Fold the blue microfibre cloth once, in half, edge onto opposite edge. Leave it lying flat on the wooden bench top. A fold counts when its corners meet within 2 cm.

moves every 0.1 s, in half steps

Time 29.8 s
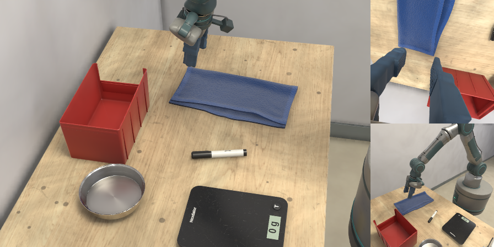C543 R493700520485597518462511408051e568581469

done
